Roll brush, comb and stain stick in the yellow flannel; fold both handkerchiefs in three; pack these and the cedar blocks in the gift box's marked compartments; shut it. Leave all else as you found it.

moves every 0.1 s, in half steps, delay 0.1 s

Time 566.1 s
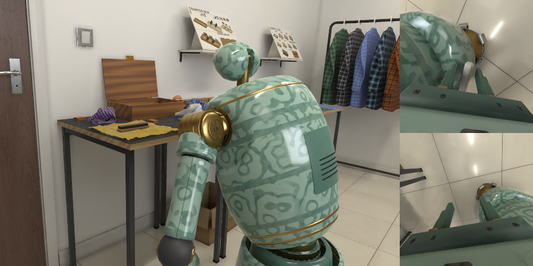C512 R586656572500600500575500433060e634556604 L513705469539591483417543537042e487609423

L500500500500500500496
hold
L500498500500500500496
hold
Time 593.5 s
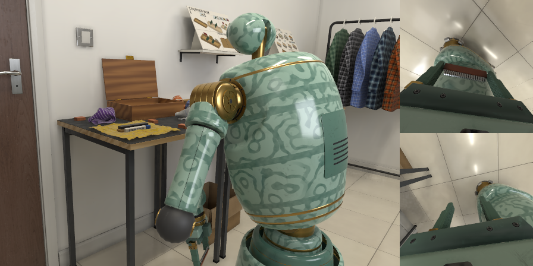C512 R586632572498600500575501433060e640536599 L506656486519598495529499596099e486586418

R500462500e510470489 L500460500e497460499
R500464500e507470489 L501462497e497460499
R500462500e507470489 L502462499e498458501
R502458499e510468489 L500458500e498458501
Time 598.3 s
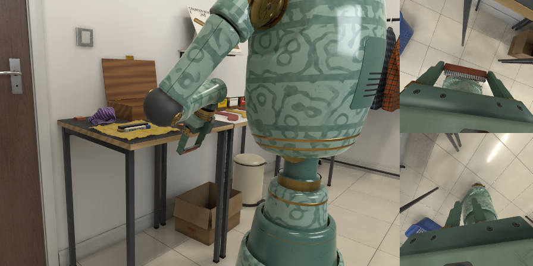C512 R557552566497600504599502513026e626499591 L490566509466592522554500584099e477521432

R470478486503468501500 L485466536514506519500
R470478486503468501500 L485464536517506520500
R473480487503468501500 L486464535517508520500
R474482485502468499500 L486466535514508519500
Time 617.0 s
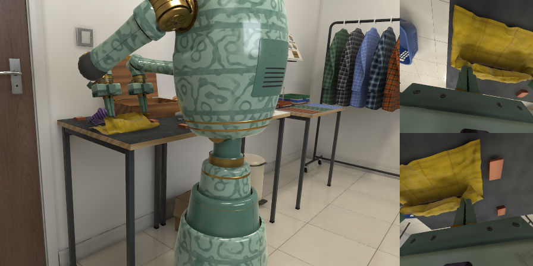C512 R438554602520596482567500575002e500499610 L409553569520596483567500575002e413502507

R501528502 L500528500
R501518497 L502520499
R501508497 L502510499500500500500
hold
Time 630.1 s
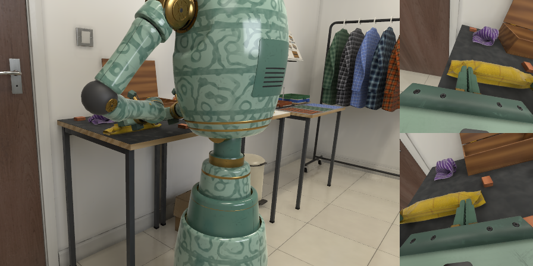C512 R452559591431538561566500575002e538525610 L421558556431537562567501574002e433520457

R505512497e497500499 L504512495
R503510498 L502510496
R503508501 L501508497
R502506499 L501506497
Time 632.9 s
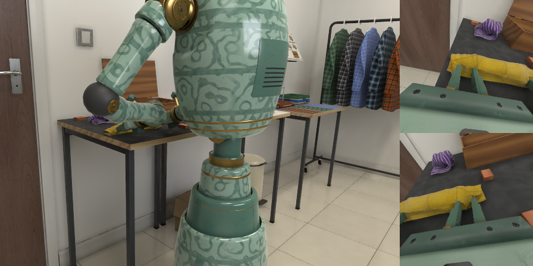C512 R452563590433543560567500574024e538525609 L422562556432542560567501575024e434521457

R515484502483500480500 L505484490484500482500
R513478509481500477500 L501478494480500479500
R512474511481500477500 L498476497479500478500
R511472510479500478500 L499474498479500478500
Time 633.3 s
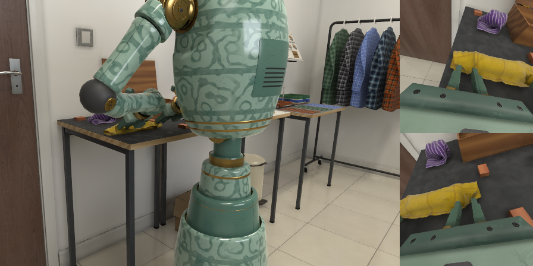C512 R456560590440560554567500574024e540525612 L423559553439557555567500574024e432519456

R509470511479500478500e497494511 L501474497479498478500
R509470511479500478500 L500474496479498478500
R511472510481500477500 L500474496481500477500
R510476508482500478500 L503476498482502478500
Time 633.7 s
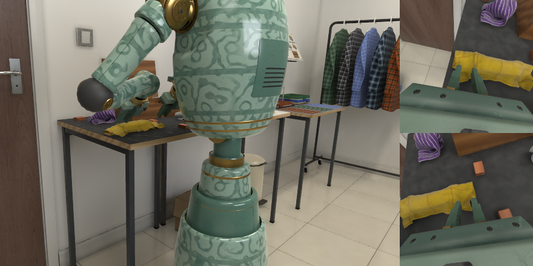C512 R458553593452577542567501574024e540524614 L423553552450575544566501575024e429519460

R509480506485500484500 L503480498485500484500
R508482505490500488500 L501484497488500489500
R505488504492500491500 L501490497492500491500
R503494501 L502494499
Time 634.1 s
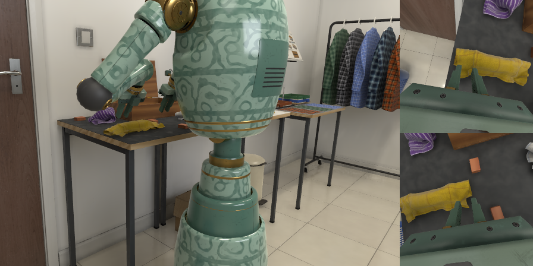C512 R460549594463587533567500574024e539524613 L423549552461585535567501574024e427519465

R503498501499500498500 L500498500499500498500
hold
R500500500
hold
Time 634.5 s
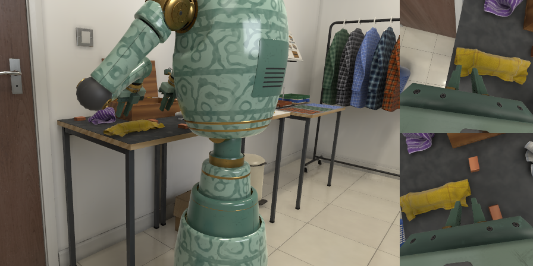C512 R461548594465588531567500575024e538524613 L423548552463586534567500574024e426519466

hold
B500498500
B499491500
B498481500
B497472501
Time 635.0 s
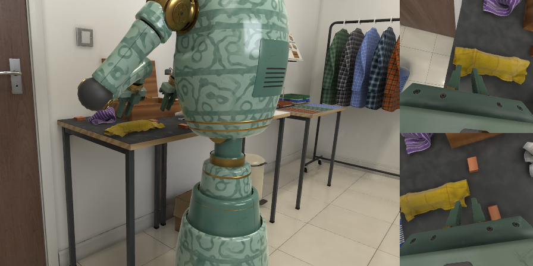C512 R462548596465588531567500575024e540524614 L425548553463586534567500574024e428519467

B497463501
L503498501 B496457501
B496452501
B496449501
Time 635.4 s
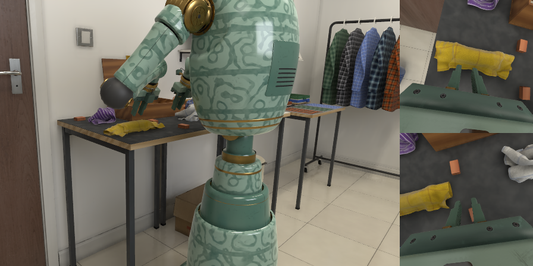C512 R475548608465588531566500575024e551524624 L438548565463586534567500574024e439519477

B495448501
B495449501
B496452501
B496457501
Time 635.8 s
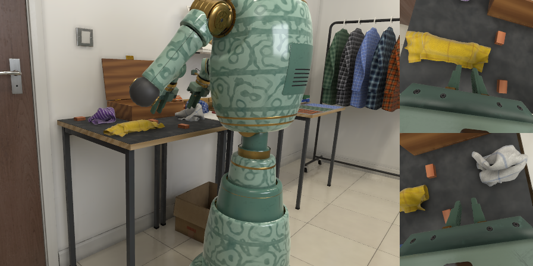C512 R491548623465588531566500575024e567524640 L455548580462586533567500574024e456519492

B496463501
B497471500
B498480500
B499490500
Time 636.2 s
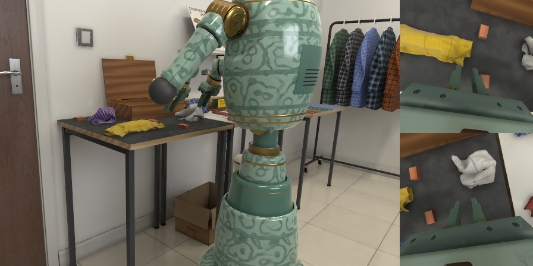C512 R503548634465588530566501575024e579524651 L466548591462586533567501574024e468519503

hold
hold
hold
hold
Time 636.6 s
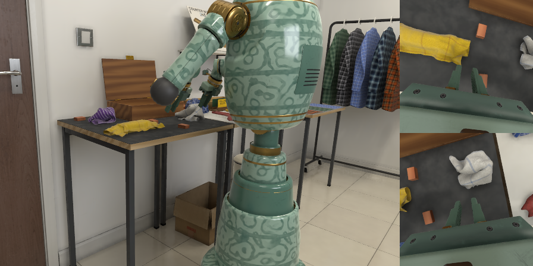C512 R503548634465588531566500575024e581524653 L466548591462586533567500575024e470519505

hold
hold
R500498500 L500498500
R499490510 L499494510500498500500
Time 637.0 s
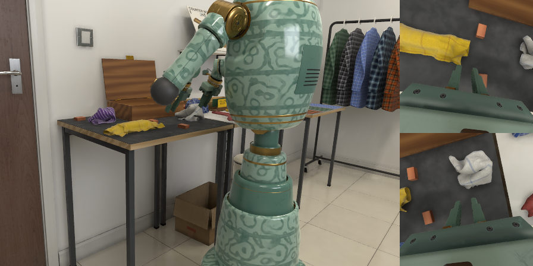C512 R503548634465588531566500575024e581524653 L467548591462586533567500574024e470519505

R495478522 L499488522501496497500
R491466534 L499482536502494496500
R489458542 L495476545502492496500
R487456546502502499500 L495474548501492494500
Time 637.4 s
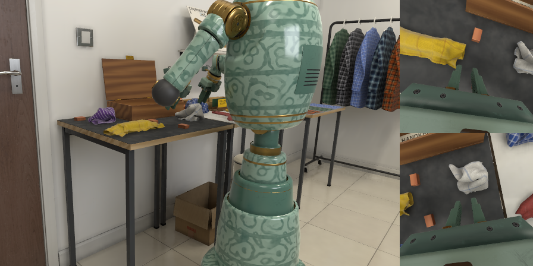C512 R502542640465588530566501575024e580522655 L466545597463587533564498577024e471520511

R485458547 L495474548501492494500
R481464549 L496474550502490496500
R479472553499500498500 L497474547502490496500
R480482551496500498500 L498476542502492496500
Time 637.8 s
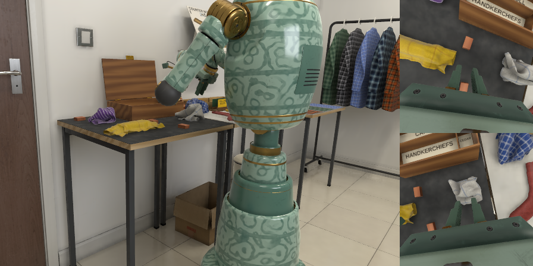C512 R498534651466589531567500575024e577517660 L465539608464588531558495581024e471522525

R482488542e490486511 L496480535502494496500
R486492530499500498500 L497486525502496496500
R489494521 L499490517
L501494509
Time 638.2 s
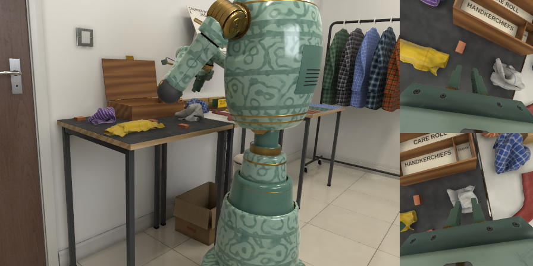C512 R494532659467590529567500575024e574514664 L464536615465589531555492583024e472521535

R499498503
L500498500
hold
R500500500500500500496 L500500500500498500500
R492506503497500495500 L497502499501494497500
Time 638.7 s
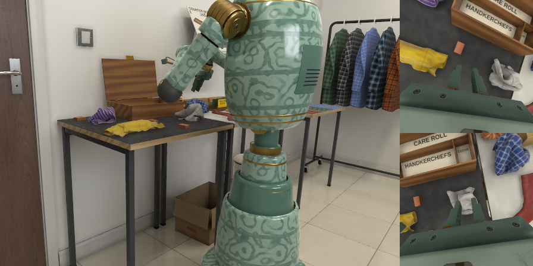C512 R494531660467590529567500575024e574513664 L464535616465588531555492583024e472521536

R483512506492500491500 L496502500500490493500
R470518509486500485500 L493506500499484491500
R463524512483498480500 L491508501500478488500
R460526511482498478500 L489508502499478487500
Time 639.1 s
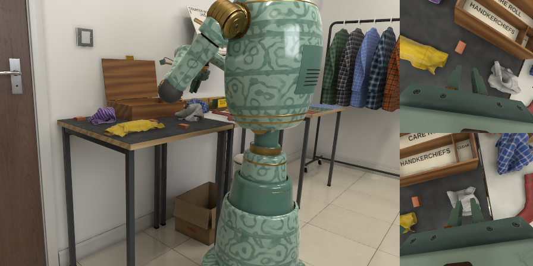C512 R490534661474594524567500575020e569511663 L463536616467590528548490587024e472521537

R461526510481500481500 L488508500498478485500e512504516
R466530510484498482500 L490508499498476485500
R471536506486498485500 L491508501499476487500
R478544502489498490500 L489508502500478488500
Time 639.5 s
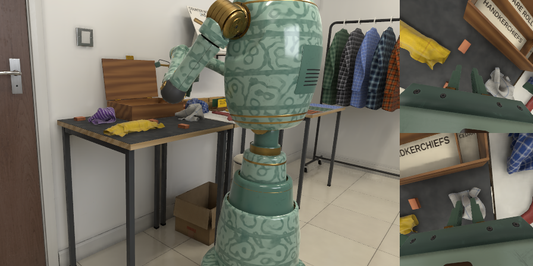C512 R481541664490599510565499576020e557506660 L460538616473594522530486595024e475522541

R484548501494498494500 L489508502499478487500
R487546499498498497500 L491506501500480488500
R492540498498498497500 L494504502501484490500
R493530497 L496504500500488493500
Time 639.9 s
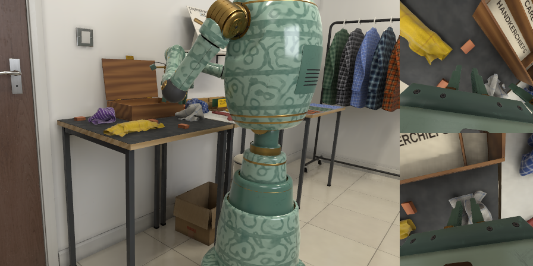C512 R477551664496600504564500576020e552504656 L458540617479596518512485598024e475521543

R494520499499500498500 L497504499498492494500
hold
R500500500 L500498500500498500500
hold
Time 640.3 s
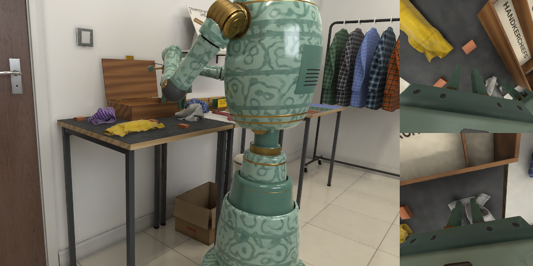C512 R476556664498600503564499577020e549504655 L457541617482597516505485599024e475521544

R502500499
R502502499
R503514498
R507526496
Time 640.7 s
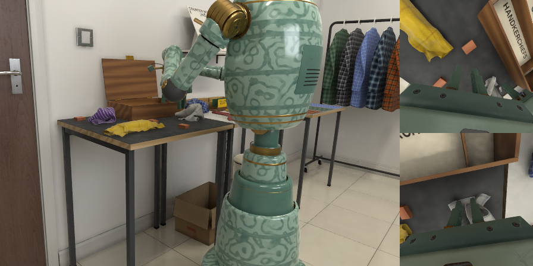C512 R476556664498600503564499577020e550504655 L457541617482597516505485599024e475521544

R507532496
R506532494
R504532495
R503530498
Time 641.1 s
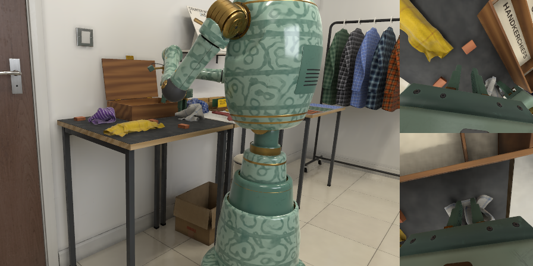C512 R478563663498600503564499577020e551506653 L457541617482597516505485599024e475521544

R502518499
hold
hold
hold
hold
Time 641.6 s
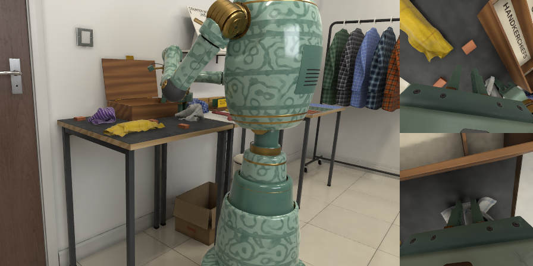C512 R478567663498600503564499577020e551507652 L457541617482597516505485599024e475521544

R500502500
R500504500
R502504499
R502504499
R500504500
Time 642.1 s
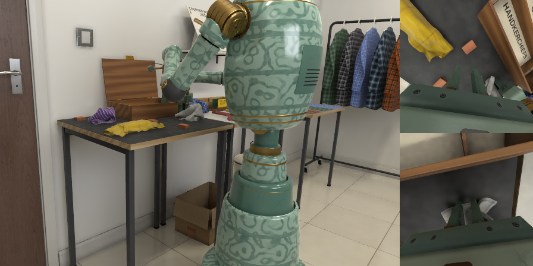C512 R478568663498600503564499577020e551507652 L457541617482597516505485599024e475521544

R500502500
hold
hold
R501504502500500500494
hold
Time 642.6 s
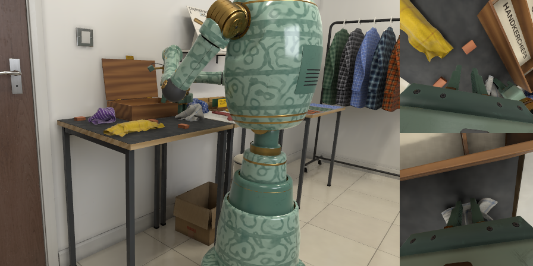C512 R478569663498600503564499577020e551507652 L457541617482597516505485599024e475521544

R502504499500500500495
L500500500
R502504499500500500497
hold
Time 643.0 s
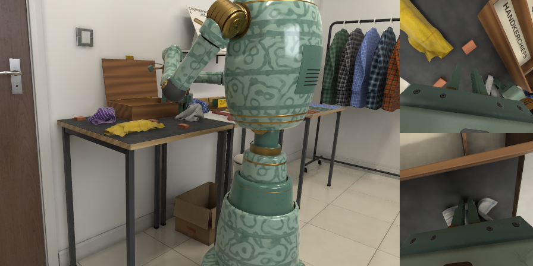C512 R478569663498600503564500577008e551507652 L457541617482597516505485599024e475521544

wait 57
R503504501500502500500
hold
hold
hold
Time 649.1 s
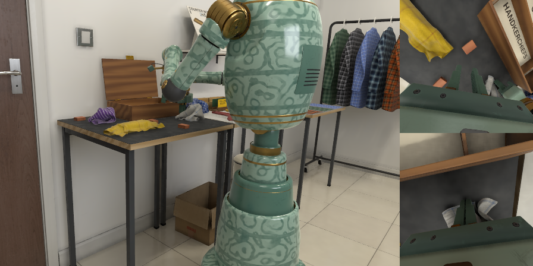C512 R478569663498600502564500577001e551507652 L457541617482597516505485599024e475521544

R502498503
R503492508
R502486511
R502480511
R502480511
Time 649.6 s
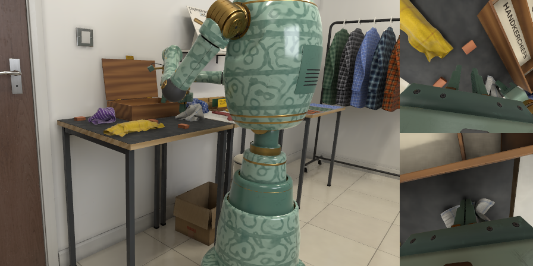C512 R478567664498600503564499576001e551507653 L457541617482597516505485599024e475521544

R502482511
R502488506
hold
hold
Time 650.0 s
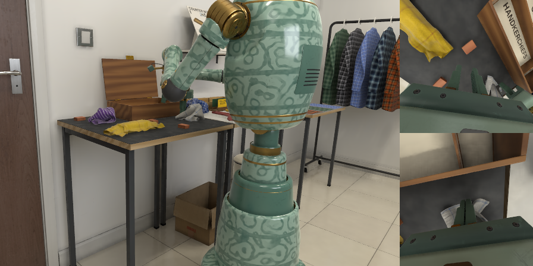C512 R478564666498600502564500576001e551506655 L457541617482597516505485599024e475521544

hold
R496500490500500500530
R493502481
R490502476
R491500478
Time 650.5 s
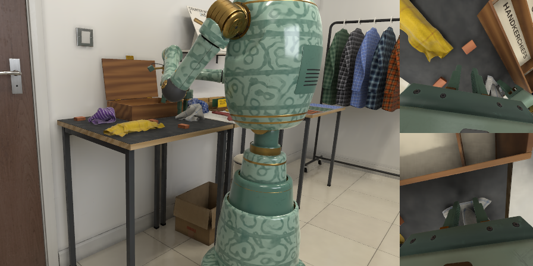C512 R478564665498600502564500576030e551506654 L457541617482597516505485599024e475521544

R494498487
hold
hold
R502508499
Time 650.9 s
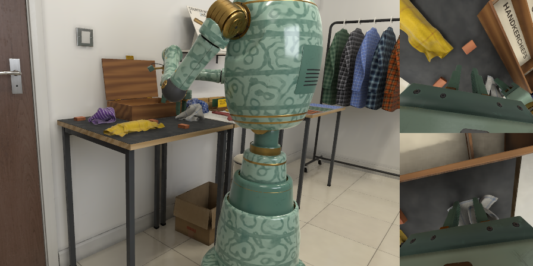C512 R476564662498600503564500576030e549506652 L457541617482597516505485599024e475521544

R503516498
R502518496
R502516496
hold
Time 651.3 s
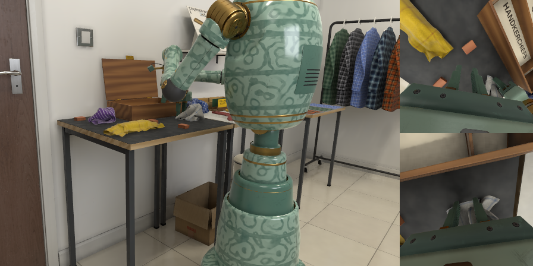C512 R476567661498600503564500576030e550507652 L457541617482597516505485599024e475521544

R502502499
hold
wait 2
R502502499
R502506499
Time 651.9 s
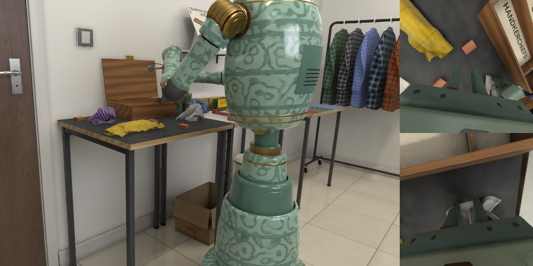C512 R477568661498600502564500576030e550507651 L457541617482597516505485599024e475521544

R500506500
R500508500
hold
hold
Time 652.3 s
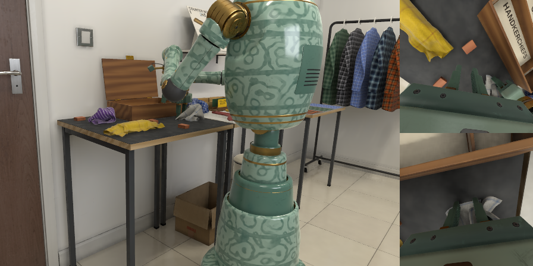C512 R477568661497600502564500577030e550507651 L457541617482597516505485599024e475521544

hold
R503506501500500500494
hold
hold
R502506499502502499494
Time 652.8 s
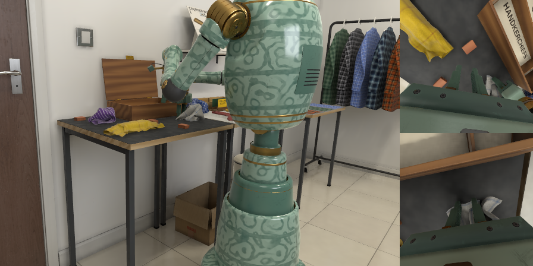C512 R477568661497600502564500577024e550507651 L457541617482597516505485599024e475521544

hold
R503506501500500500494
hold
R503506501502500499496
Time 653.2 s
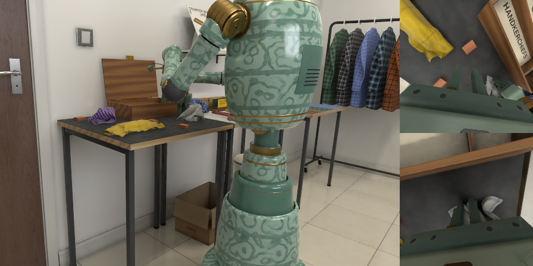C512 R477568661497600502564501576013e550507651 L457541617482597516505485599024e475521544

hold
R501506502500500500497
hold
R503506501502500499497
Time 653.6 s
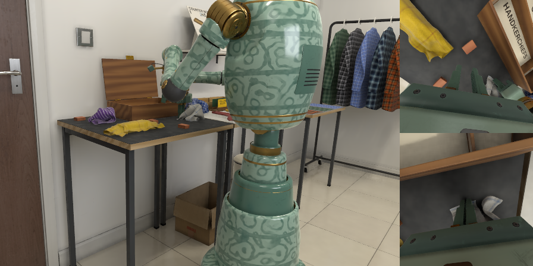C512 R476568661497600502564501576002e550507651 L457541617482597516505485599024e475521544

hold
hold
R503506501500500500504
hold
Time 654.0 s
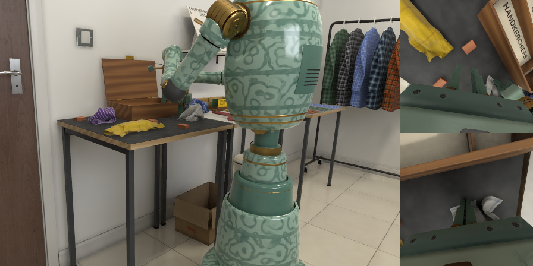C512 R476568661497600502564500577002e550507651 L457541617482597516505485599024e475521544

hold
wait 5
R503498508 L505502504501496497507
R504490514 L510502508501490497500
R508480524502500499500 L514504515500486496500e500494514
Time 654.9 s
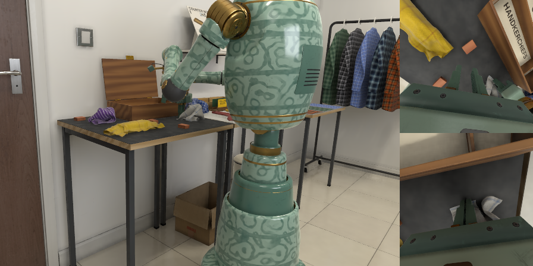C512 R477568662497600502564500577002e550507652 L458541617483597516503484599031e475521545

R513474532 L519504519500482496500e492488517
R518478536500502500500 L522504519498480494500e496490519
R522488538 L522506519500480493500
R526492538501502502500 L520504521501480494500
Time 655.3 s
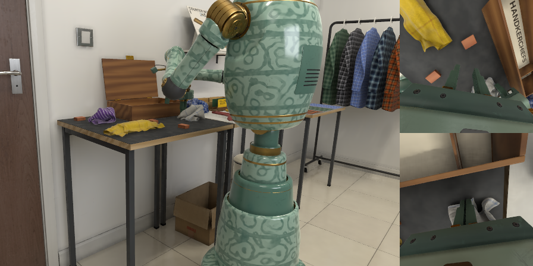C512 R479564668497600503565500576002e552506655 L461542621484598513490485598031e475519549

R527492540 L522504519500480496500
R527494540503502501500 L522506519498480494500
R526494538 L522506519500482493500
R525496532501502502500 L517504515501484494500
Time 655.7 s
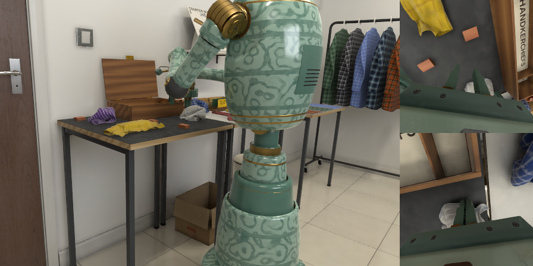C512 R485562677496600504566499575002e558507660 L466544626487599511474486596031e477518554

R519496526501502502500 L516502514500486496500
R516496521 L512502511501488497500
R510496515 L507502507501492497500
R504498507 L504500502
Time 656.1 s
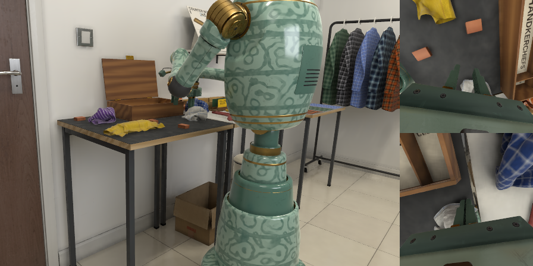C512 R489562683496600505567499575002e562507663 L469545629489599510463487592031e480518557

hold
R502498499 L502500499
hold
hold
hold
